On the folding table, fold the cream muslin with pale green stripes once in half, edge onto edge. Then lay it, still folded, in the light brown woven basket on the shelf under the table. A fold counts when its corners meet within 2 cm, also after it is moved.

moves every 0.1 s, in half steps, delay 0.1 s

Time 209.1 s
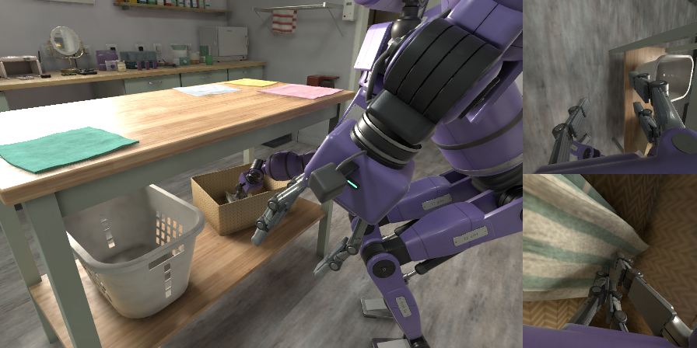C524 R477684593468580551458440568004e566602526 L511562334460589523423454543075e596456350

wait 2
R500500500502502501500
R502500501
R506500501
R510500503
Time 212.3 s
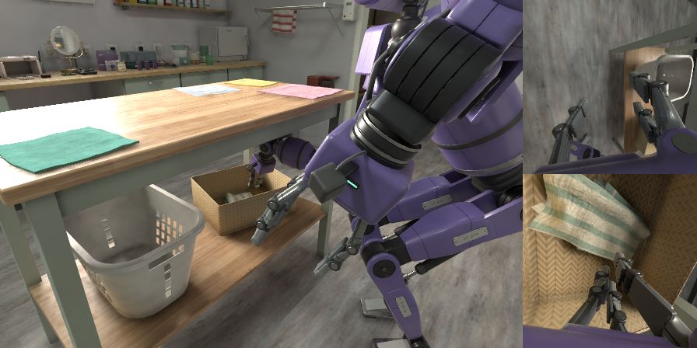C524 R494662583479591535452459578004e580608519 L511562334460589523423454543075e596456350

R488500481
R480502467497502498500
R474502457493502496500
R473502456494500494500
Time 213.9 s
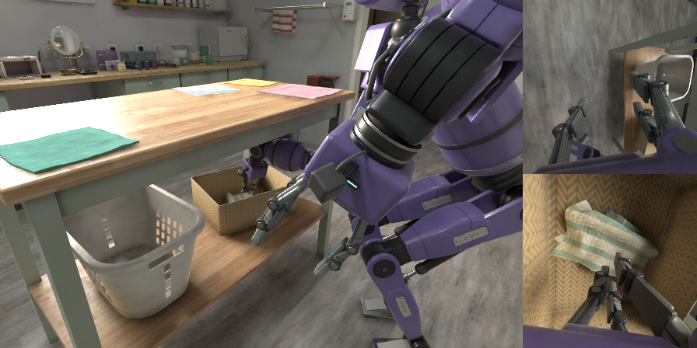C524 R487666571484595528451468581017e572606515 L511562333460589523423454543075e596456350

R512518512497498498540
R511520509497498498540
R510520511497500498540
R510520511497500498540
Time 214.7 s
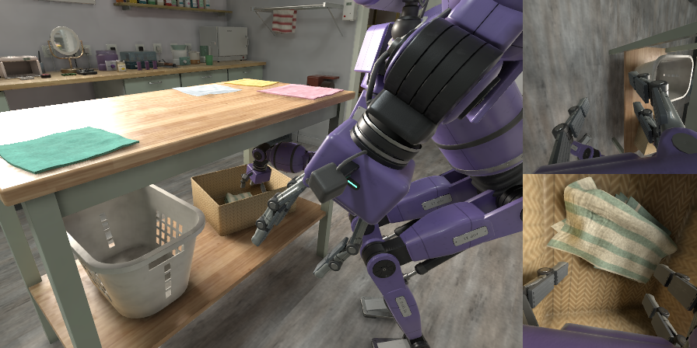C524 R492676576486597522449474582128e573606519 L511562334460589523423454543075e596456350

R513542505
R510540503
R503536502
R500526500
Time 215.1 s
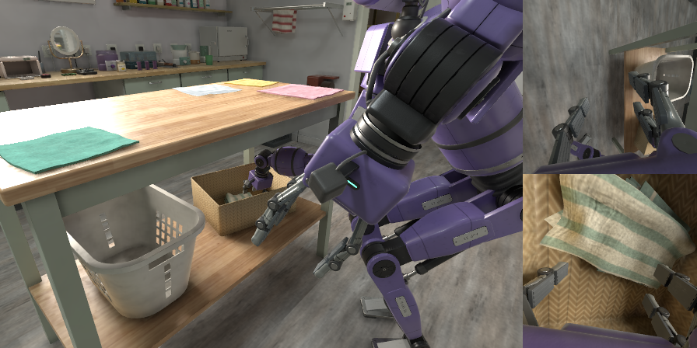C524 R494685577486597522449474582128e573606521 L511562334460589523423454543075e596456350

R500516500
hold
R500502500
hold
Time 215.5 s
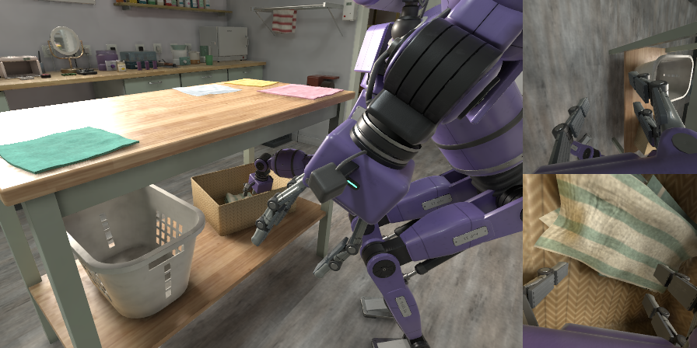C524 R494687577486597522449474582128e573605521 L511562334460589523423454543075e596456350

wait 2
R500504500
R500506500
R500506500
R500506500
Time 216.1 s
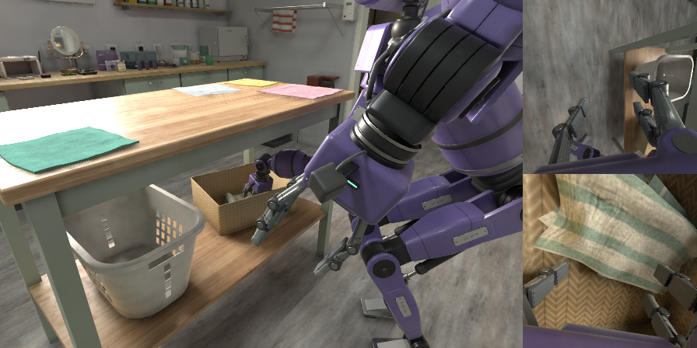C524 R494688577486597522449474582128e572605522 L511562333460589523423454543075e596456350

R500508500
R500508500
R500506500
R500504500
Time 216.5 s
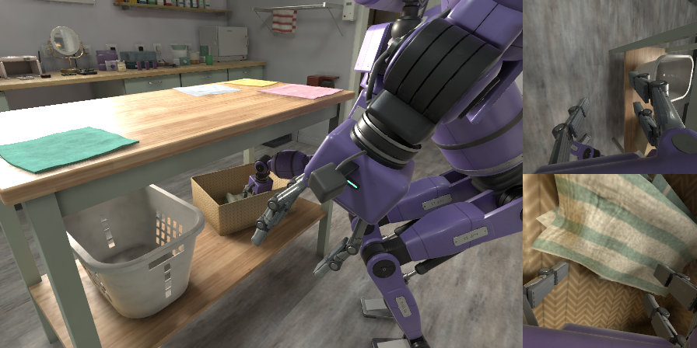C524 R494690577486597522449474582128e572605522 L511562334460589523423454543075e596456350

R500504500
hold
hold
R498500499501500498500
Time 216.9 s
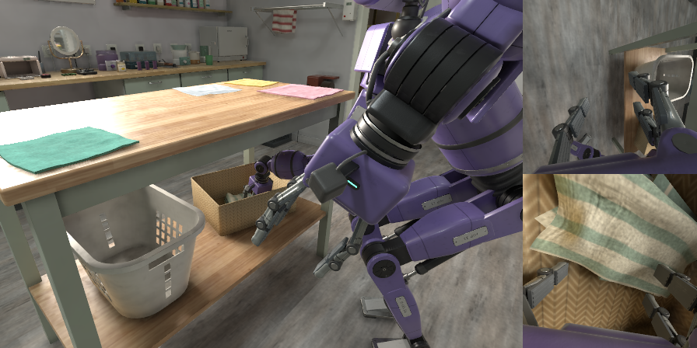C524 R494690577486597522449474582128e572605522 L511562333460589523423454543075e596456350

R498500496501502498500
R494500494
R490498494
R485498494
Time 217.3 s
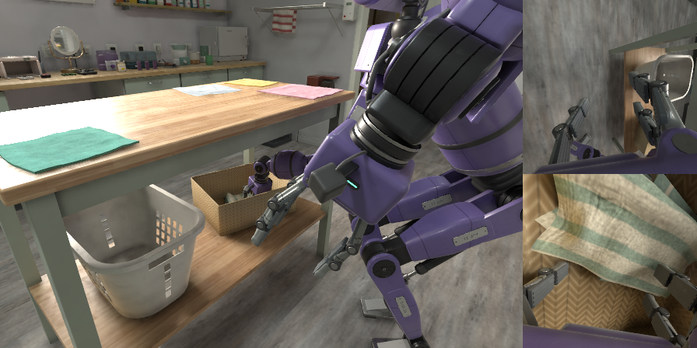C524 R493690576487597522450475583128e570605522 L511562334460589523423454543075e596456350

R485500494
R486500492
R488500493
R487498495
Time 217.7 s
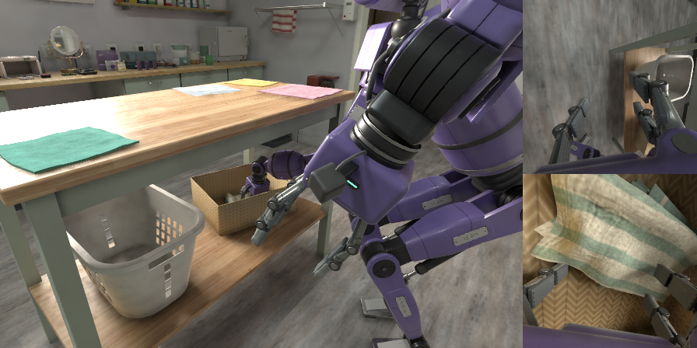C524 R490690574487597522450474583128e568604522 L511562334460589523423454543075e596456350

R489498496
hold
hold
R500500500
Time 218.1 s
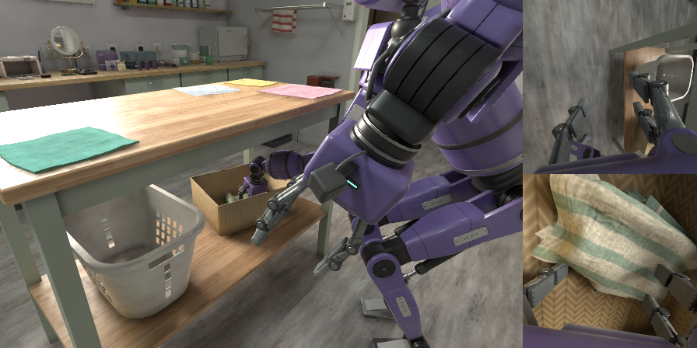C524 R488690573487597522450474583128e567603522 L511562333460589523423454543075e596456350

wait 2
R498498499
R495496497499498502500
R491496495
R490498494
R486498492
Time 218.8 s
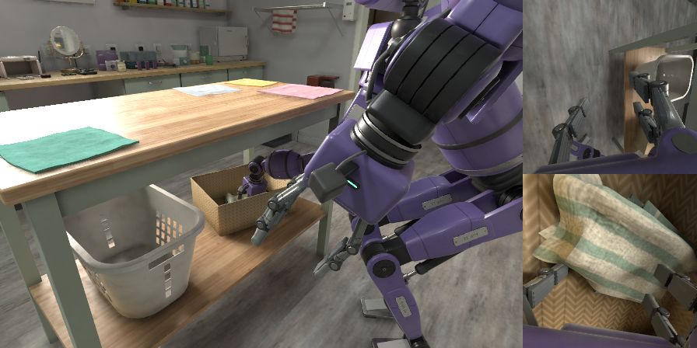C524 R487689572486597522449474582128e566603521 L511562333460589523423454543075e596456350

R486500492
R486500492
R488498493
hold
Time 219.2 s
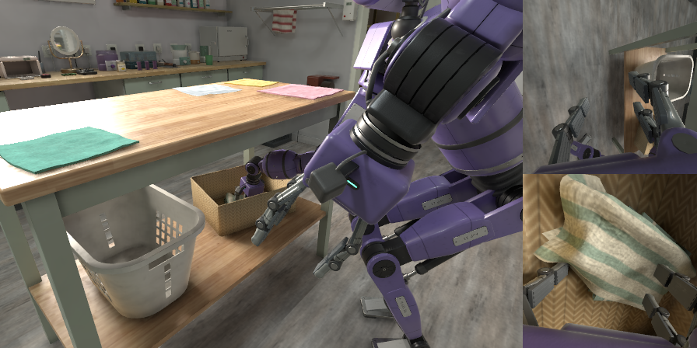C524 R484689571486597522449474582128e563602521 L511562334460589523423454543075e596456350

R498500499
hold
hold
R495500504502502501500
R491500507
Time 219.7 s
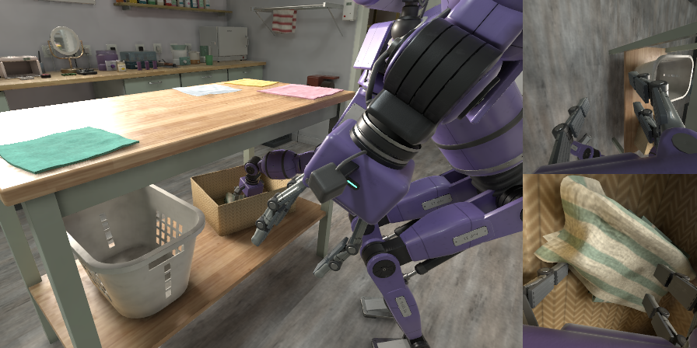C524 R483689570486597522449474582128e563601521 L511562333460589523423454543075e596456350

R492502505
R499506502
R500506500
hold
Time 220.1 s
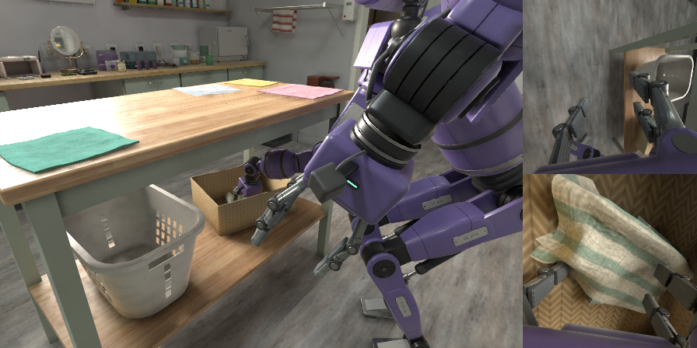C524 R482690572486596522450474583128e562601522 L511562333460589523423454543075e596456350

hold
R503504499
R508504502
R515502506
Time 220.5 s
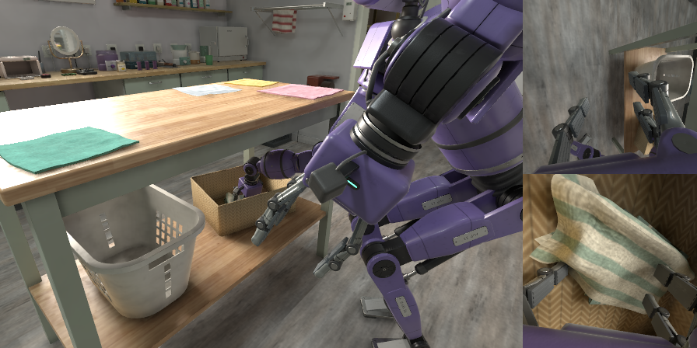C524 R482690571486597522450474583128e562601522 L511562333460589523423454543075e596456350

R517502507
R518502506
R519502507
R518502508
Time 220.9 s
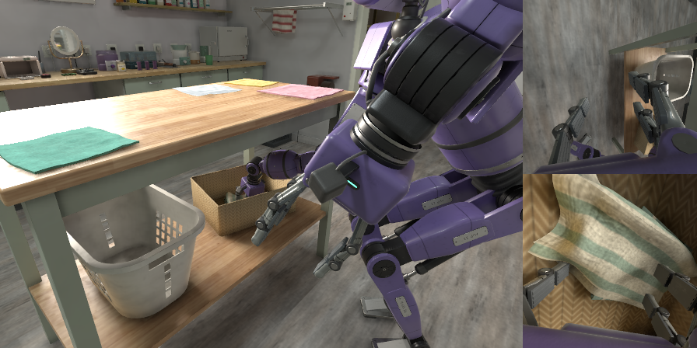C524 R486690573486597522450474583128e566603522 L511562333460589523423454543075e596456350

R514500508
R513500505
R510502503
R503502502
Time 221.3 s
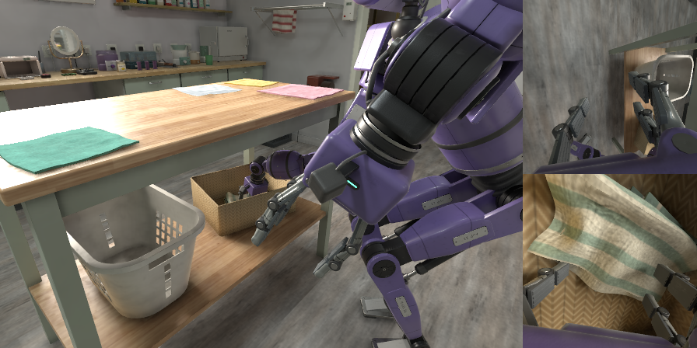C524 R489690574486597522450474583128e568604522 L511562333460589523423454543075e596456350

hold
hold
R502500501501498498500
R503502502
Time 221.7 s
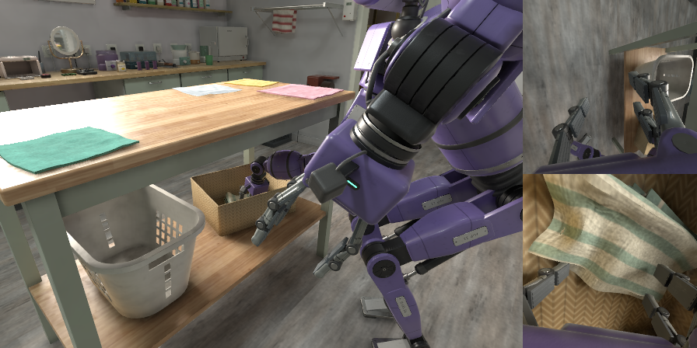C524 R490690574486597522450474583128e568604522 L511562333460589523423454543075e596456350

R503500502e508504507
R503496502
R502494504
R503494502
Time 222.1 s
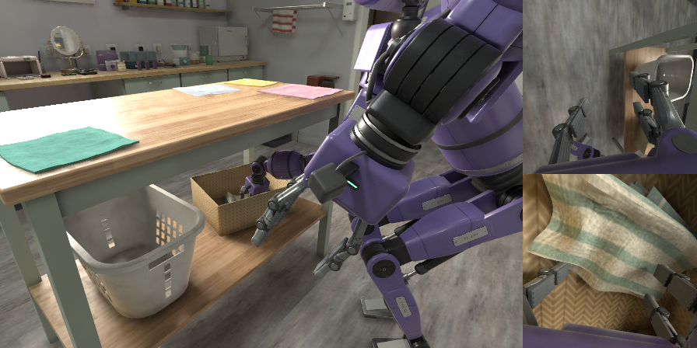C524 R490689575487597522449474582128e569604523 L511562334460589523423454543075e596456350

R510490506
R514484508
R514474511
R510464511
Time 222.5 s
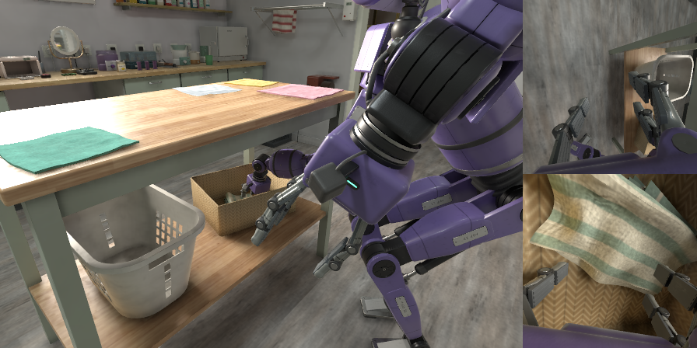C524 R493686576487597522449474582128e572605522 L511562334460589523423454543075e596456350

R508456507
R501450503
R496454500
R494464499
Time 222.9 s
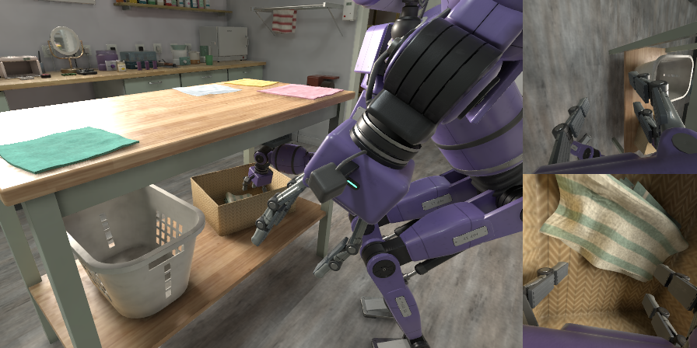C524 R494676578486597522449474582128e574606521 L511562333460589523423454543075e596456350

R496480500
hold
hold
R496500502502500501460
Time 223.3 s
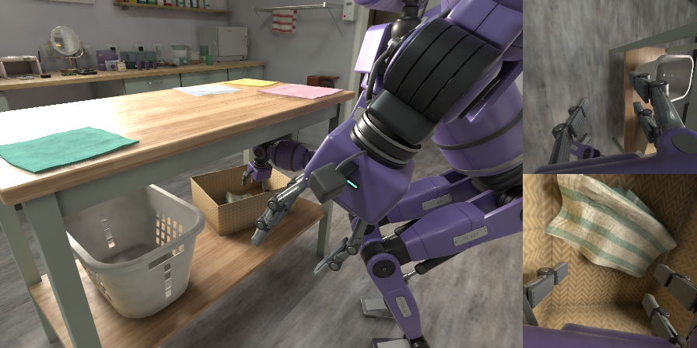C524 R493672577487597522449474582128e573606520 L511562334460589523423454543075e596456350

R494498506503500502460
R492498509505500503460
R490498513505500503500
R489496514507500504460
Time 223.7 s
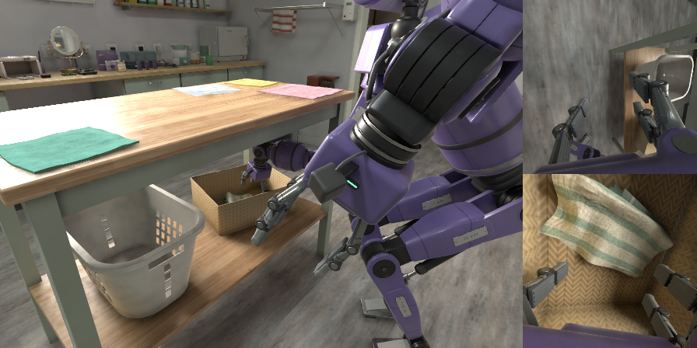C524 R492672579485596525450471581119e573606521 L511562333460589523423454543075e596456350

R487496513509500505460
R487496513509500505460
R486496515507500504460
R485498517508500507460
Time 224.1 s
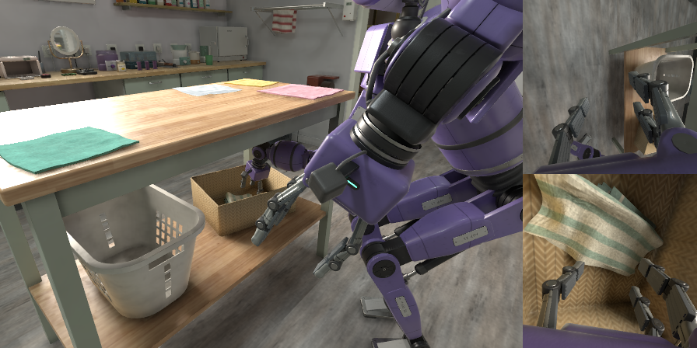C524 R489671582482593531451464579088e573606522 L511562333460589523423454543075e596456350

R485500517508500507460
R484504519510500506460
R479506525514500508460
R473518530519500511472
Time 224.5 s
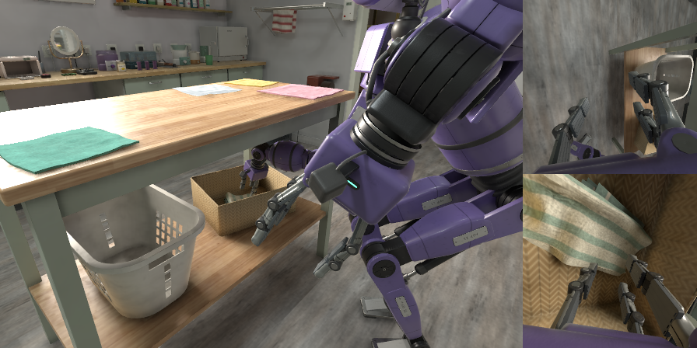C524 R485671587478590537453457577027e572605523 L511562333460589523423454543075e596456350

R468530535522500513500
R474538529521500512500
R481538521514500511500
R489528510
